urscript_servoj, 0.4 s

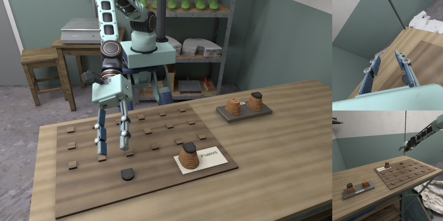R joints 43 52 32 77 60 -5 -57, 814 -289 992, 85 -17 -51, -41 -81 -42, 53. Torso joints 314. Base. Camera 1287 -323 1407, -78 29 -56, 33 94 2
servoj([0.7453, 0.9126, 0.5582, 1.3353, 1.0413, -0.0836, -0.9934])
rq_move(157)
set_torso([0.314])
set_base([0.000, 0.000, 0.0000])

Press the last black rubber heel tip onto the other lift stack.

servoj([0.5956, 0.9342, 0.2271, 1.1195, 0.7682, 0.3760, -0.6777])
set_base([0.000, 0.000, 0.0001])
